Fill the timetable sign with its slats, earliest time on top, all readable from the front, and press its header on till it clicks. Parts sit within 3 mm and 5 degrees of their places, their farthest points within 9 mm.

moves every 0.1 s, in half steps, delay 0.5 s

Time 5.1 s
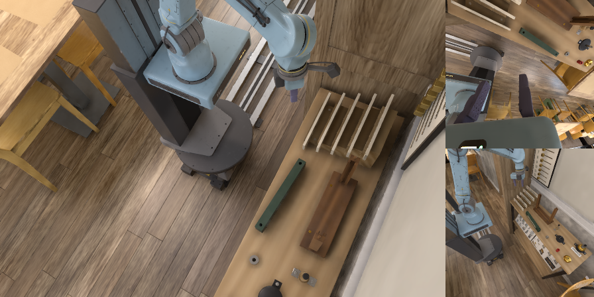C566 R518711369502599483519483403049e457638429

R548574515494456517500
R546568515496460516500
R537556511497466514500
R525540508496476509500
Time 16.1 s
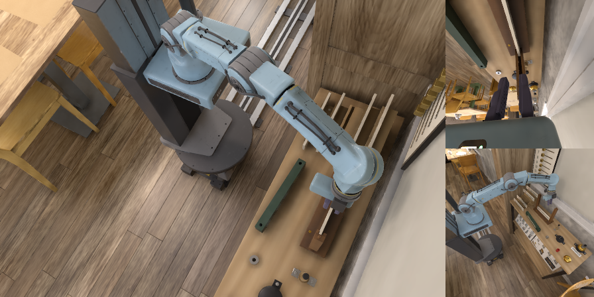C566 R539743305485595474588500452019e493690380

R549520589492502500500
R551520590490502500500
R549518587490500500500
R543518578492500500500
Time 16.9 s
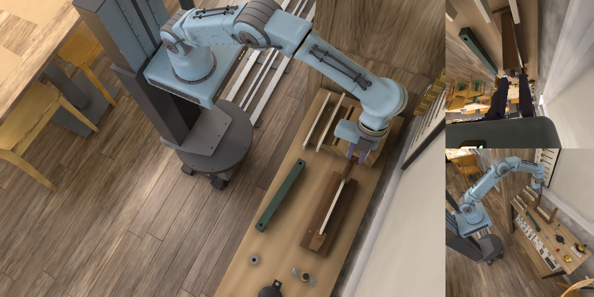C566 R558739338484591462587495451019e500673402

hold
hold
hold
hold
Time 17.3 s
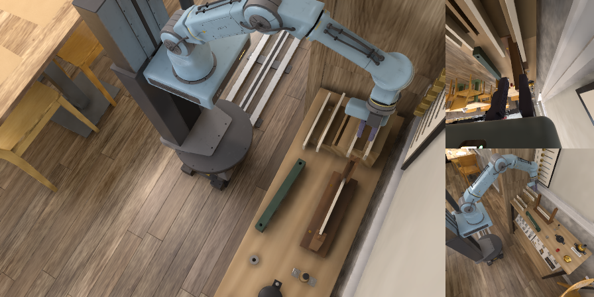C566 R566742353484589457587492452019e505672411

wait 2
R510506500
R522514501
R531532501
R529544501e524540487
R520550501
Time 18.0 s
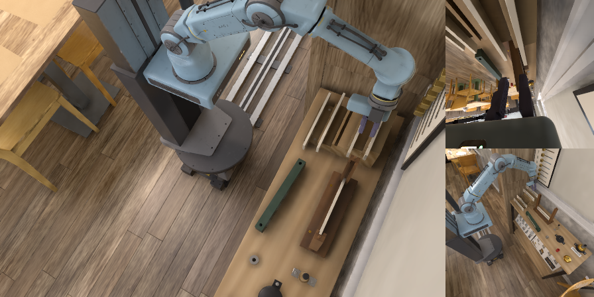C566 R568743355484588456587492452019e506672413

R508548500
R497538503
R490524506
R491510504
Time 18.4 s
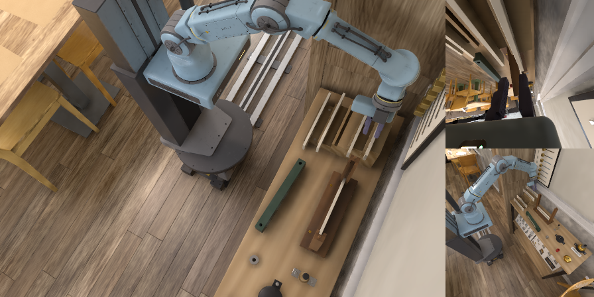C566 R572746355484588456587492452019e509677412

hold
hold
R500500500502500500481
hold
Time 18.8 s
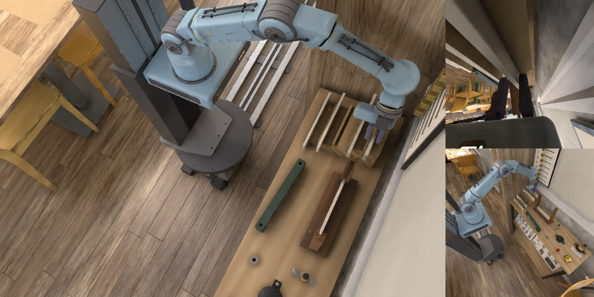C566 R574757356484588456587492452019e512683410

R500500500500500500500
hold
hold
hold
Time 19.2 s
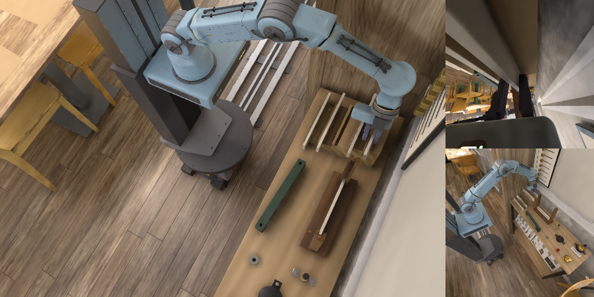C566 R573758356484588456587492452019e512682410

hold
hold
R500486500
R498470501
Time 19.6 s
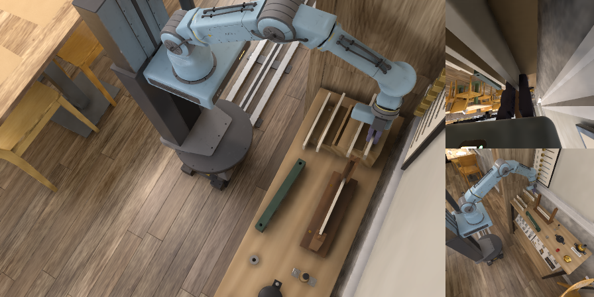C566 R573758356484588456587492452007e512682410

R484466509
R468470515
R447466514
R431460506
R426458483504500501500
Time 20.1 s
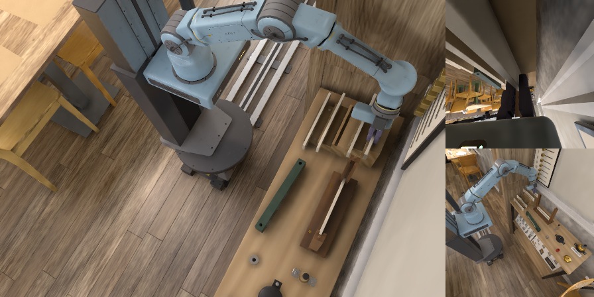C566 R573756356484588456587492452007e512681410

R434460458
R444464433506500501500
R453468421506500501500
R459470412503500503500e474508453
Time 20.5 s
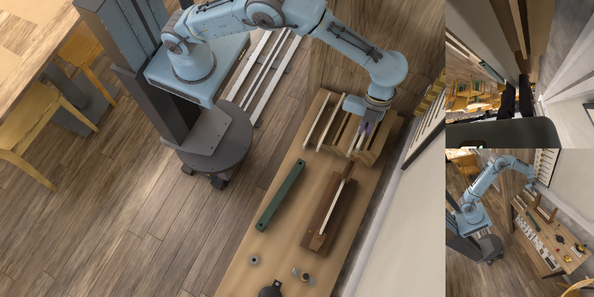C566 R564748359484588456587492452007e506672413

R461470411503500503500
R462470409504500501500
R462470409504500501500
R459470410506500501500
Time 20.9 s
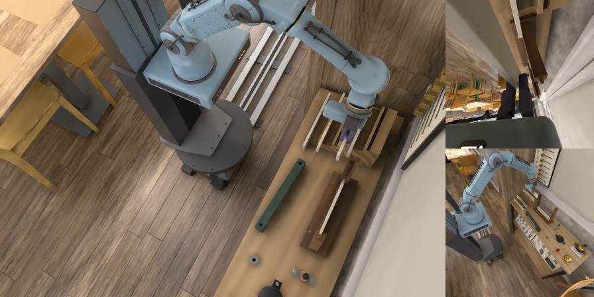C566 R550740348484590459588494452007e495663410

R461472413506500501500
R465474420
R471478432502500500500
R477482449502500500500
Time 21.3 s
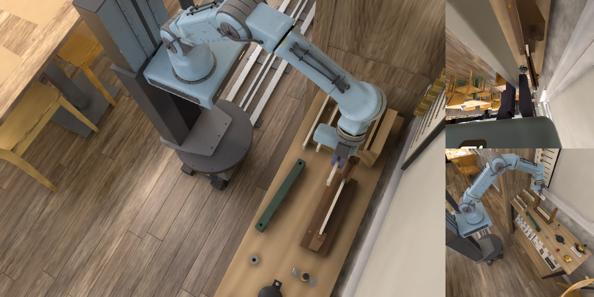C566 R541733328482591462588497452007e490666400

R485490468
R493494484
hold
hold
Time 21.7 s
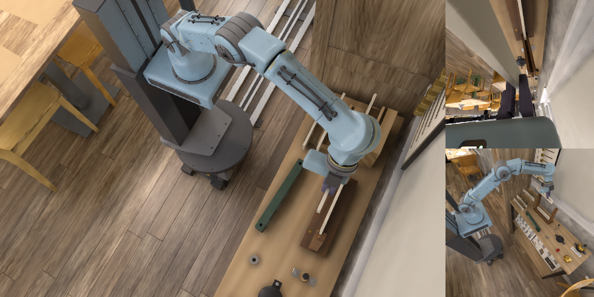C566 R533727310481592465588500452007e488673390

hold
hold
hold
hold
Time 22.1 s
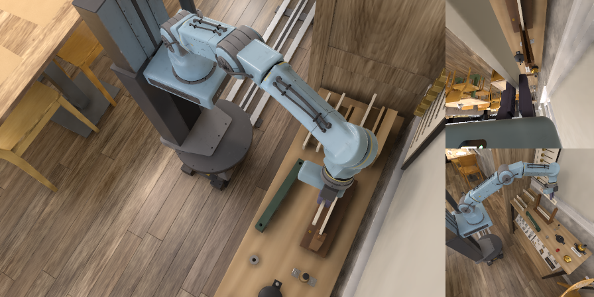C566 R531725304481592466588500452007e488678385

R505506497
R512514493502500500500
R521526488
R526532486
R519534488
R512532493
R504528499
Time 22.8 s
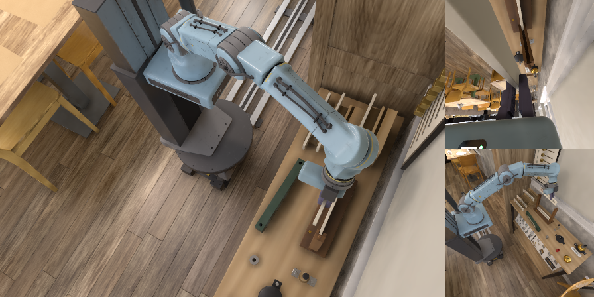C566 R531726304481592466588500452007e488679384

R502526500
R499520496
R496516493500500502500
R497514495493500504500
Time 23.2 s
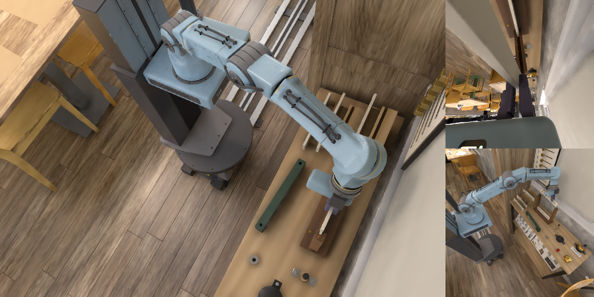C566 R536733301481592467588501452007e493688381

R500518500486500507500
R500532502488500506500
R501550502e499502498
R501566502
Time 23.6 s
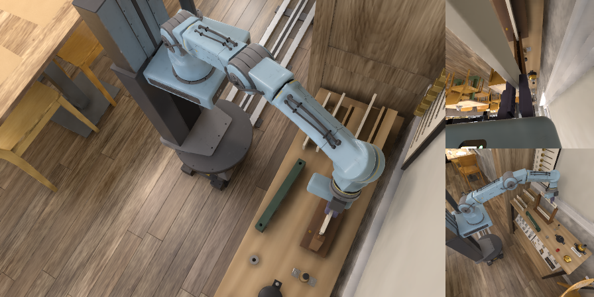C566 R536738301481592467588501452007e493690380

R500582500
R502590500
R502586500
R502574500
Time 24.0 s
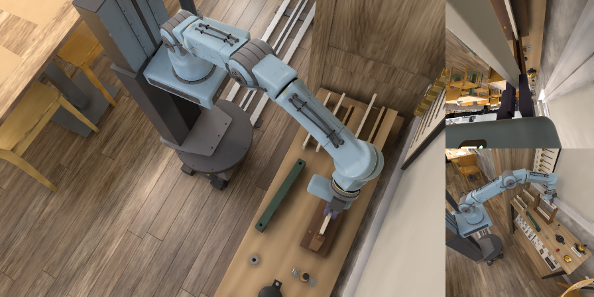C566 R536744301477589460588501452007e494688382

R502554500
R501540502
R500526500500500500512
R502512499
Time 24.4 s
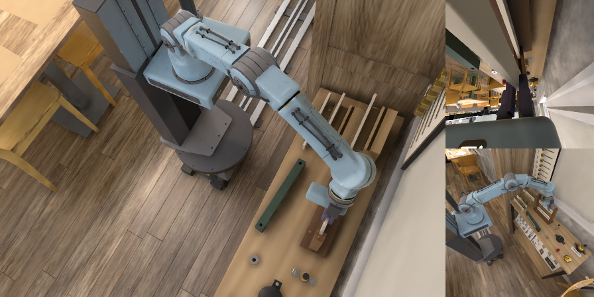C566 R536762301477589460588501452007e495693380

R505504497
hold
hold
hold
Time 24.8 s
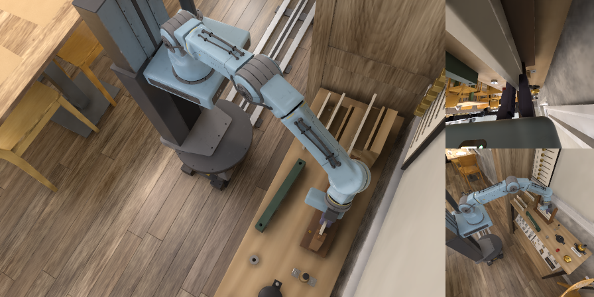C566 R536773301477589460588501452007e496698378

hold
R500484500
R500464500
R493442503
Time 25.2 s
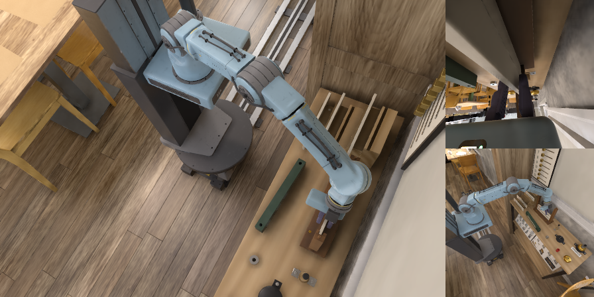C566 R537774301477589460588501452019e497700378

R486426507
R476412513e472434516
R473406520e466426521
R472418532
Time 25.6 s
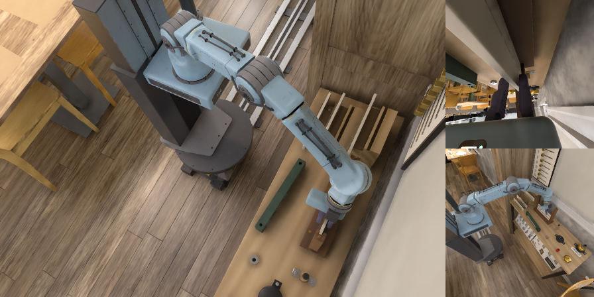C566 R537772301477589460588501452019e497699378

R479438546502500499500
R485470562503500497500
R490498578503500497500
R498524588503500497500
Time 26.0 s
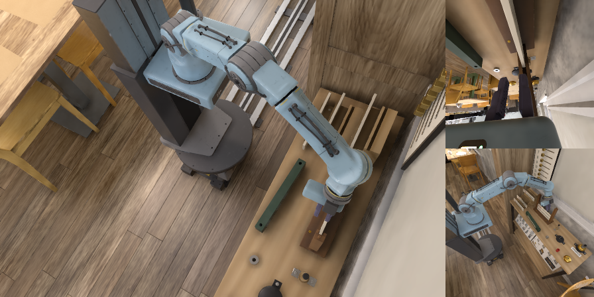C566 R533755303477589460588501452019e493689381

R503540593503500495500
R501546591503500495500
R501548593503500495500e499474533
R503548593503500495500e501480529
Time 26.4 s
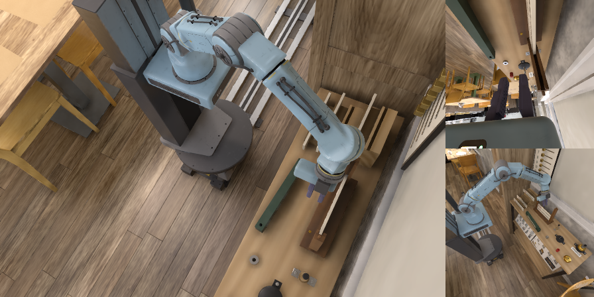C566 R529744314479590461588499452019e487673389

R503548593503500495500
R505548594503500495500
R503546591503500495500
R501542582503500495500
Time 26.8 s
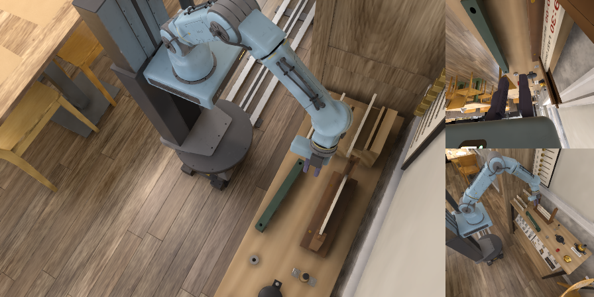C566 R529753334483591463588497452019e485663398

R502538572503500495500
R502528554
R502518535
R500508516
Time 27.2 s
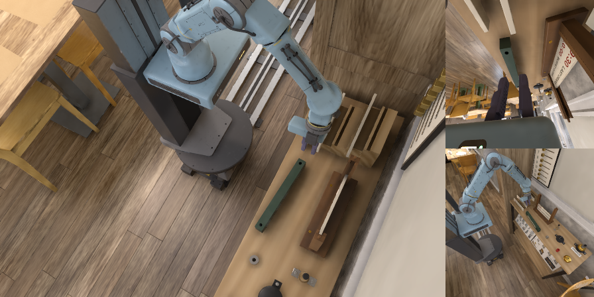C566 R530763355487593464588494452019e487660406

hold
hold
hold
hold
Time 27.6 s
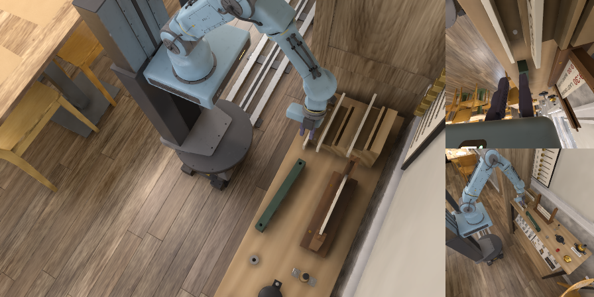C566 R530770369490593466587492452019e491659412

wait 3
R507506514
R516512528e511506505
R525522541e521512509
R525532543500500498500e531518515
R521546532
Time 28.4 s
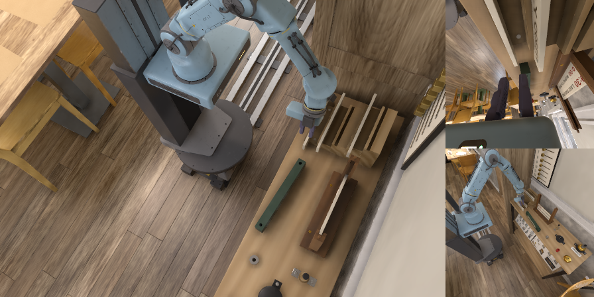C566 R530771370490593466587492452019e491659413

R511554513
R499548504
R490532506
R491514504
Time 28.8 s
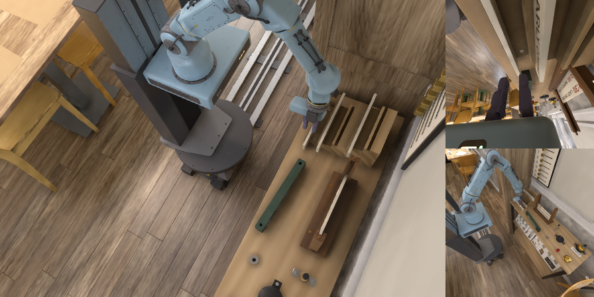C566 R534775377490593466587492452019e494660414

hold
R500500500
R500500502500500500481
hold
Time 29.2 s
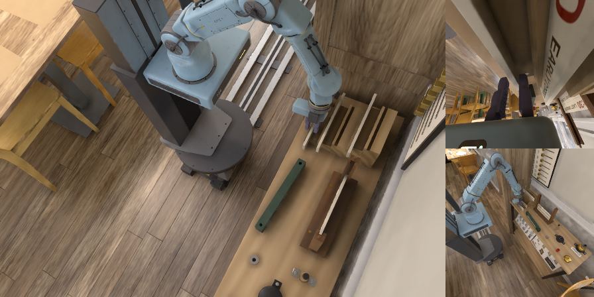C566 R535785380490594466587492452019e502666416

R500500500
hold
hold
hold
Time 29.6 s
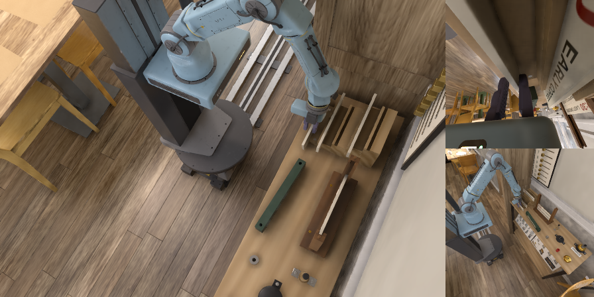C566 R535786380491594466587491452019e503667416

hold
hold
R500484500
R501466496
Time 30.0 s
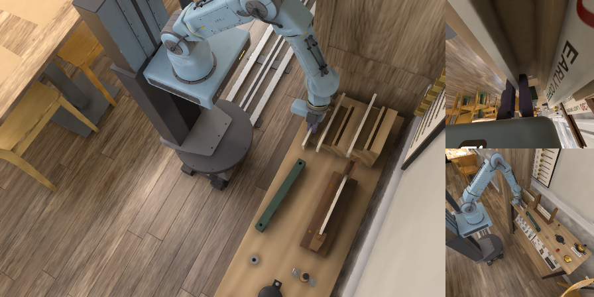C566 R535786380490594466587491452007e503667416

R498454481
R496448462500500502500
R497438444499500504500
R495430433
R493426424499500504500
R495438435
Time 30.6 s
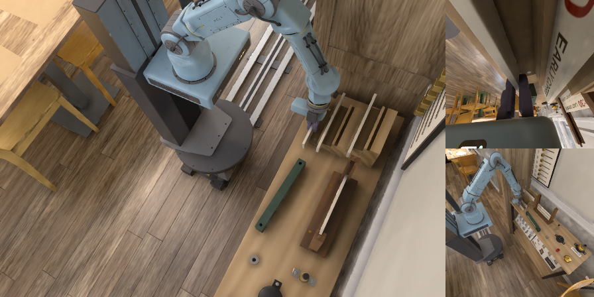C566 R535783380491594466587491452008e501665416

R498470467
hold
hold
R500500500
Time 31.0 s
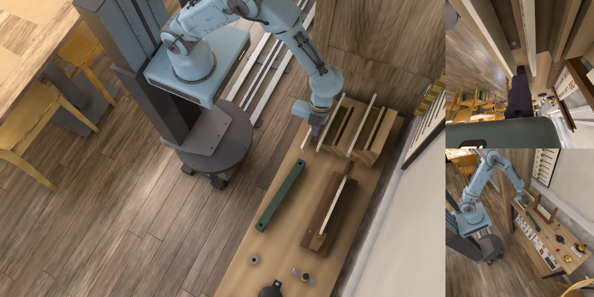C566 R534769369489593466587493452000e492660412

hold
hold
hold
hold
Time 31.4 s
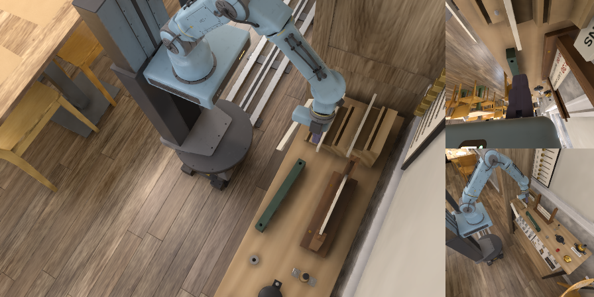C566 R533761360488593465588494452000e488658410

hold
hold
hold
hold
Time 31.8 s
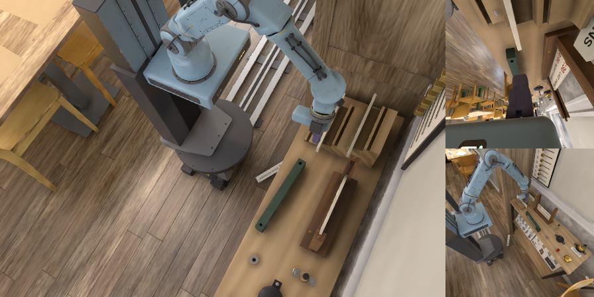C566 R533761360488593465588494452000e488658410

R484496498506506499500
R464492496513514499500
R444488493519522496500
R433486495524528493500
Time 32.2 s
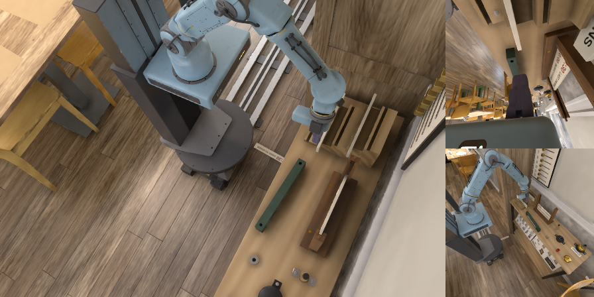C566 R533761360488593465588494452000e488658410

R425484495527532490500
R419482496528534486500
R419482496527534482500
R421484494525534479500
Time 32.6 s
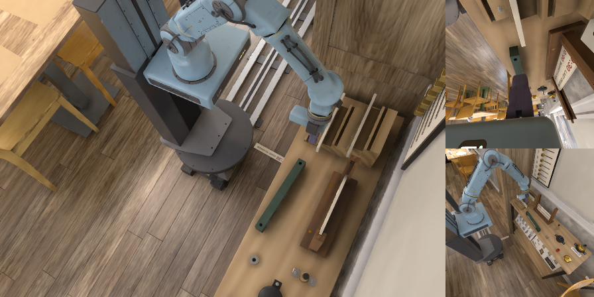C566 R529760360486594470585496447000e485657408

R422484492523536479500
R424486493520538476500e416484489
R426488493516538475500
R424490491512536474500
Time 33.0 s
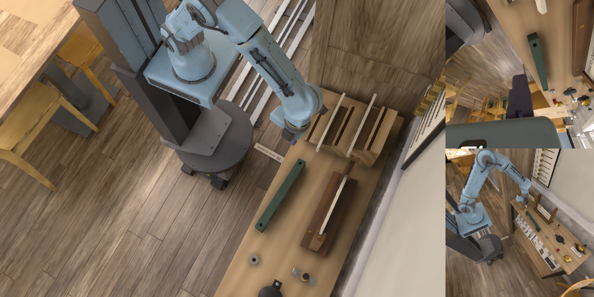C566 R513757359489599492570502429000e471652403

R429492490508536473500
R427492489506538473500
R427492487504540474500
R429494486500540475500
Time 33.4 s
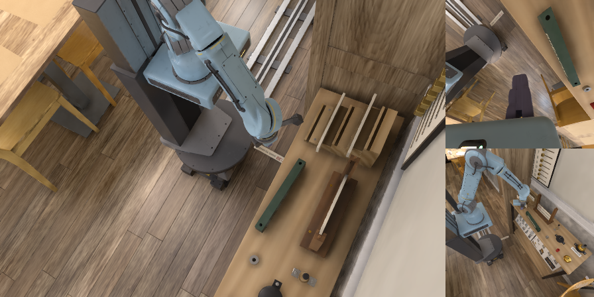C566 R497753358507599510549505413000e454648400

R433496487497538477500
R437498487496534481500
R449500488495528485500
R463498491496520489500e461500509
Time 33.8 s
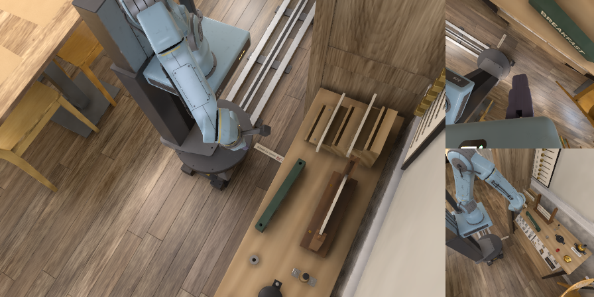C566 R480751356530595511523504403000e438645402

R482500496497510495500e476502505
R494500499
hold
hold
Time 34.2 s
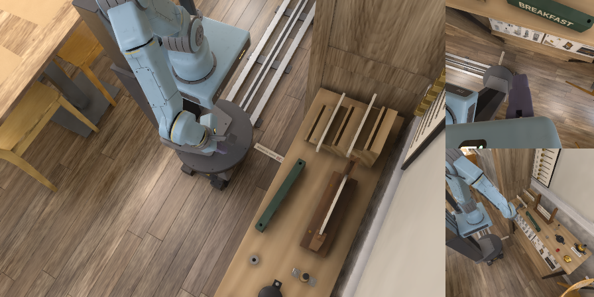C566 R465750353548588499495501400000e425644405

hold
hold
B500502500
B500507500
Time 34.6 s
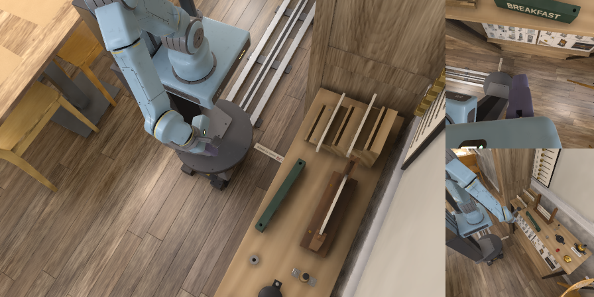C566 R460750352552585492485499401000e420644407

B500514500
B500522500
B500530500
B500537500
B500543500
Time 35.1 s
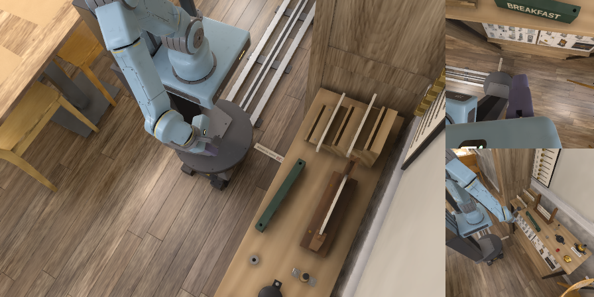C566 R460750352552585492485499401000e420644407

B500549500
B500554500
B500557500
B500562500
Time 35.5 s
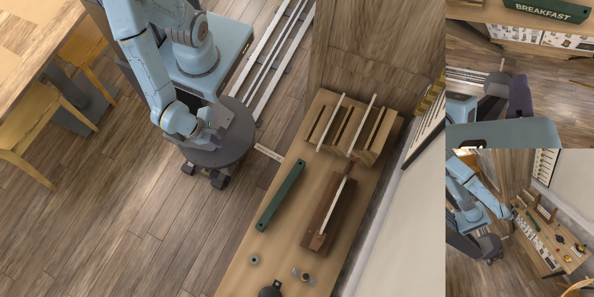C566 R465750360552585492485500401000e424644415

B500565500
B500567500
B500568500
B500568500
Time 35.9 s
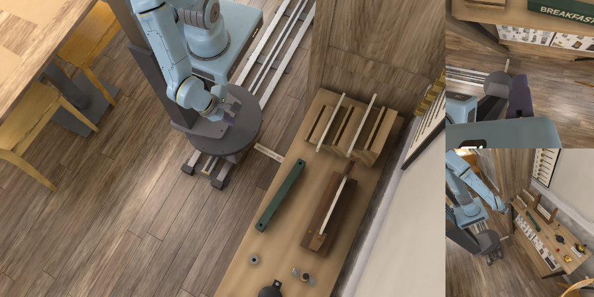C566 R475750378551585492485499401000e434644433

B500567500
B500567500
B500565500
B500562500
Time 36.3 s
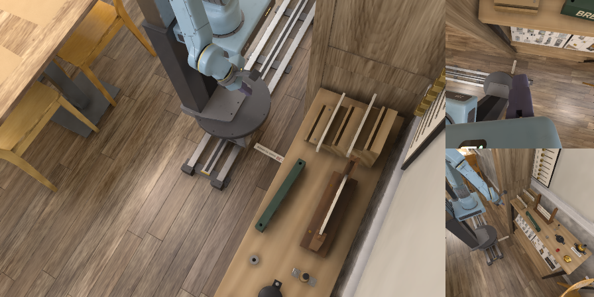C566 R488750403551585492485499401000e448644458

B500557500
B500554500
B500548500
B500543500
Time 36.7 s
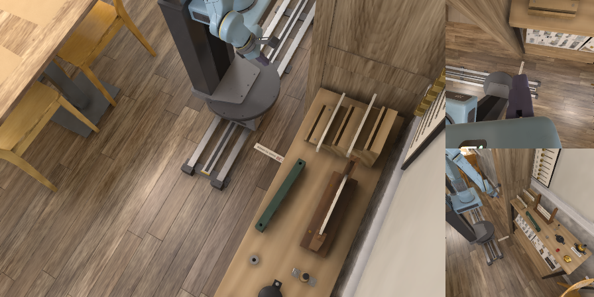C566 R502750429551585492485499401000e462644484

B500536500
B500528500
B500521500
B500515500
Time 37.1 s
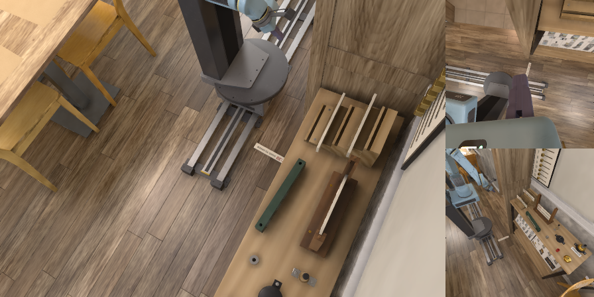C566 R515750452551585492485499401000e474644507

B500507500
hold
hold
hold
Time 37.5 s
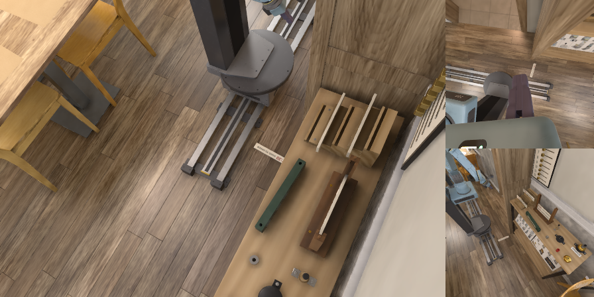C566 R522750467551585492485499401000e482644522

hold
hold
hold
R500504500
